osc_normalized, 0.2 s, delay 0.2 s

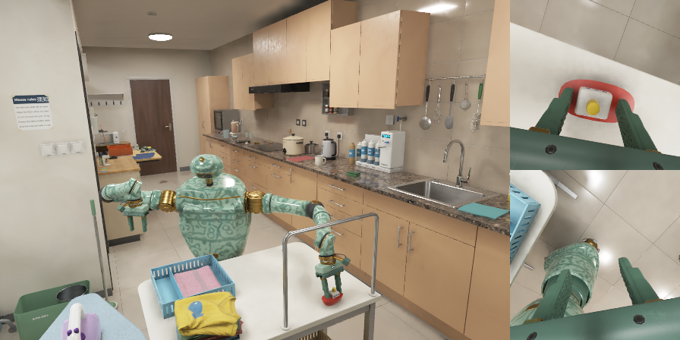R 340 -311 209, -1 0 -100, -13 -99 0, 60. L 539 595 42, 21 16 -97, 64 -77 2, 56. Base. Camera 1735 454 824, -97 -13 -22, -12 99 -3

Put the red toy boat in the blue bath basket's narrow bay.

[0.000, 0.000, 0.000, 0.000, 0.000, 0.000, -0.08, -0.003, 0.001, 0.002, -0.001, 0.004, 0.000, 0.10, 0.000, 0.000, 0.000]
